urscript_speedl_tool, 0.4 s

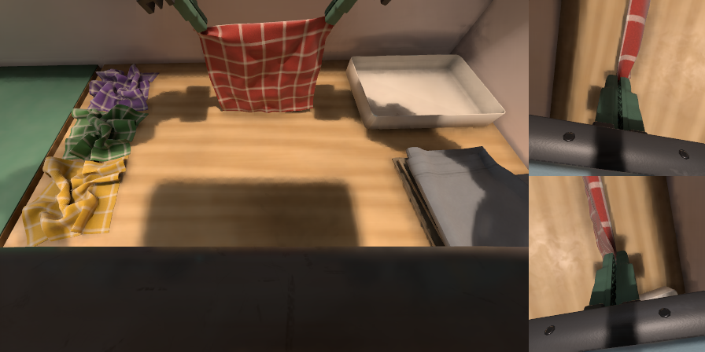R 119 172 409, -36 88 31, -1 -34 94, 2. L -116 183 407, 34 89 31, -1 33 -94, 2. Base. Head 0 62. Camera 1219, 0 88 47, 100 0 0

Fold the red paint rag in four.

speedl(in_tool([-0.019, -0.106, 0.054, 0.03, 0.00, 0.02]), a=5) # right
rq_move(252) # right
speedl(in_tool([-0.017, 0.107, 0.049, -0.04, 0.01, -0.01]), a=5) # left
rq_move(253) # left
set_base([0.000, 0.000, 0.000])
set_head([0.00, 0.00])
